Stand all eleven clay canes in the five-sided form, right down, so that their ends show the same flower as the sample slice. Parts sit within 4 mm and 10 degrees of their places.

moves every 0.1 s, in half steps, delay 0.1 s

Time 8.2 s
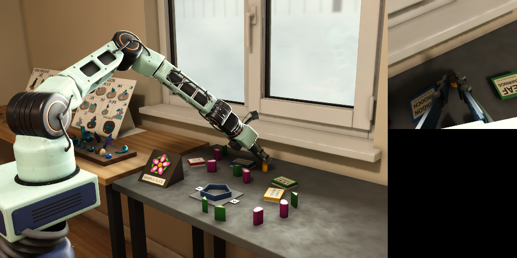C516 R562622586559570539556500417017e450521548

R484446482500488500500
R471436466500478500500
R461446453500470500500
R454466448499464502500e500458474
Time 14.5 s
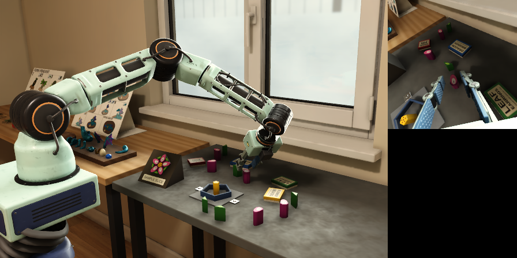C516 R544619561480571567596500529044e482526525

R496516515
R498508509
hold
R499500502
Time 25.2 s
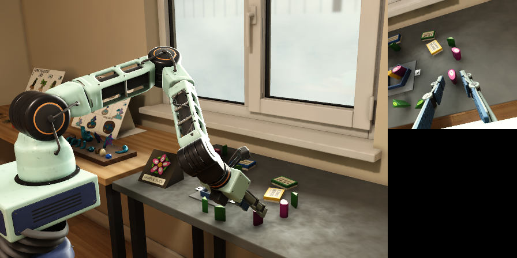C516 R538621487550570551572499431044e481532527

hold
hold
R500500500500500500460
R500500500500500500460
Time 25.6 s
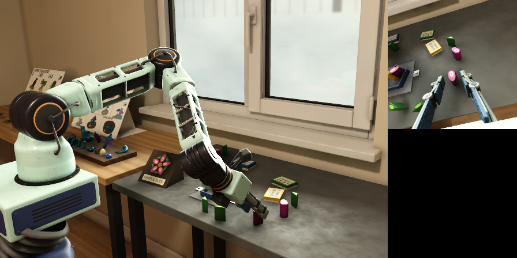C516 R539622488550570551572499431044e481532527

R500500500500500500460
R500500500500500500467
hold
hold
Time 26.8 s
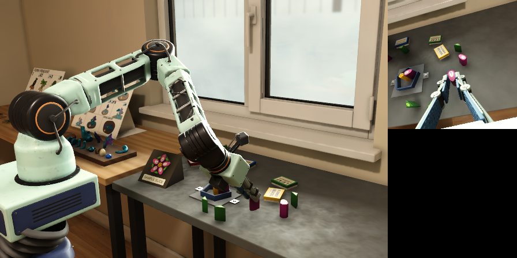C516 R536610492546571554577498436017e476525531

R446482580503462500500e467454509
R447494578501462498500e468472515
R448504578500462500500e470474512
R450508572502466501500e475470506
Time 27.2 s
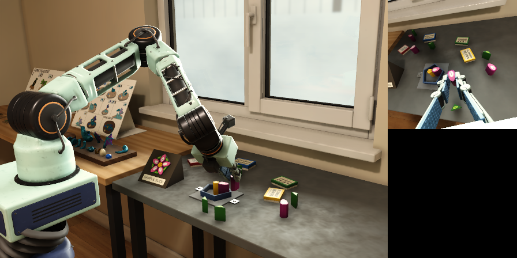C516 R525605509531570564591498459016e468517535

R458512559502472501500
R468514546500478500500
R481514531500484500500
R490510515
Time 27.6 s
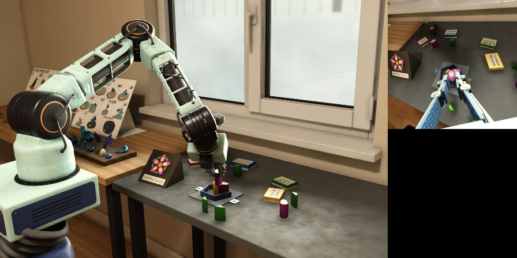C516 R516608523516570569598499479016e463513537

R496506505502498501500
hold
hold
hold
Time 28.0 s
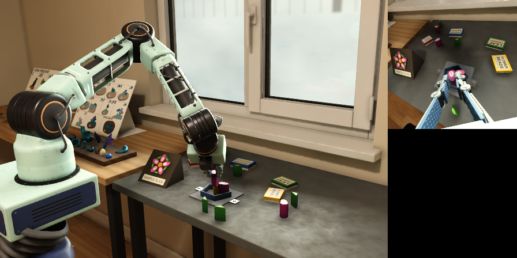C516 R515610525513570570598499483016e463514537

R500500500
R500504500500498497500
R500508500498498496500
R502514501498500496500
R501520506e500520510
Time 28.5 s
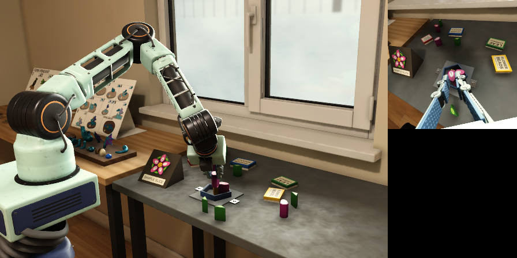C516 R515611525514570570599497484016e463515538

R501522508498500499500e498518509
R500522510e501516506
R501522508
R502526504
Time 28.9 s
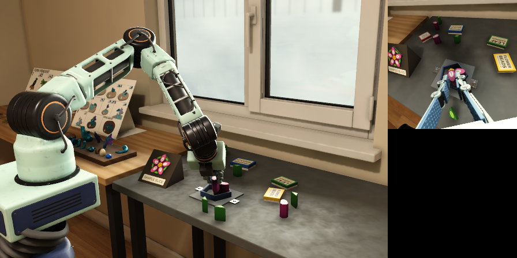C516 R515616526514571569599496484016e463518539

R500528500
R500522497
R500514497
hold
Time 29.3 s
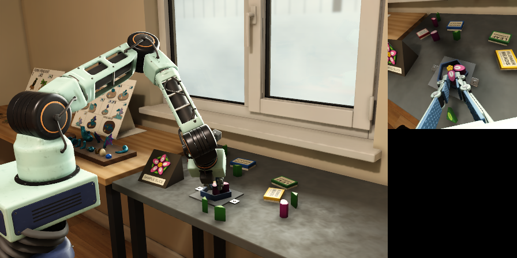C516 R515621527515570570599496484016e465522539

R500502500
R500502500
hold
hold
R500502500500500500514
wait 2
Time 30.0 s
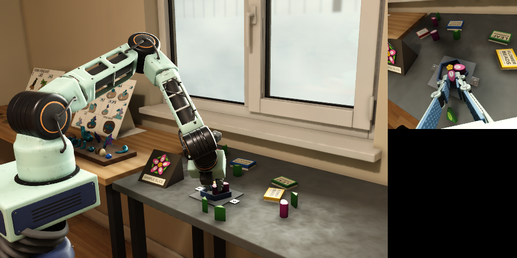C516 R515621527515570570599496483017e466522539

hold
hold
hold
R500492500
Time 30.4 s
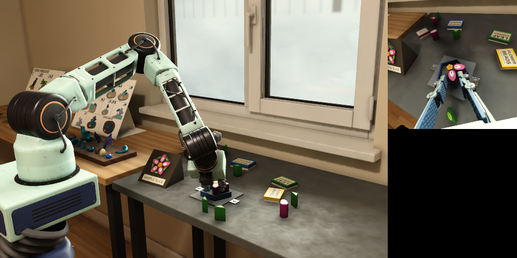C516 R515622527515570570599496484031e466522539

R500476500
R512460492500498500513e495482496
R533446478e509480482
R555452460500496503500e533488468
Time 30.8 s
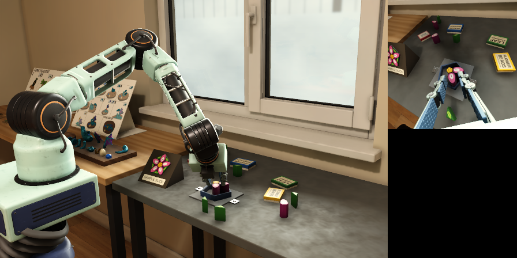C516 R517615525514571569599496484035e465519539

R571468449500496503500e556498450
R582484443500494503500e567492428
R583492441
R584494439500496500500
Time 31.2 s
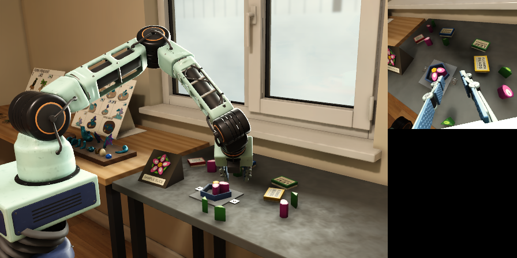C516 R533609514510571570599498488044e475517528

R583500441500496500500e560532435
R581506444500496500500e556524424
R577512446500496500500e548516418
R566512453e539524432
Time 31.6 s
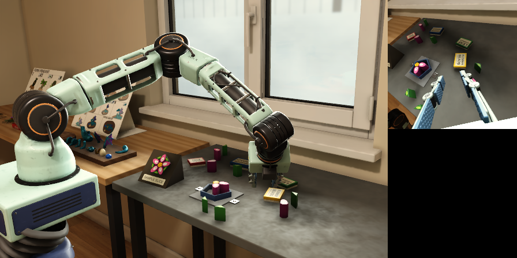C516 R551609501506571570600500492044e489522511

R552516464500498497500
R536518478
R521514486
R509508495
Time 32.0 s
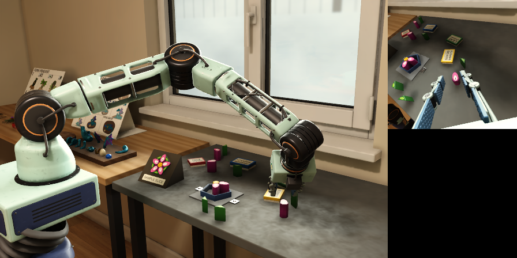C516 R561612493504571570600499495044e496528498

hold
R500500500500500500500
hold
hold
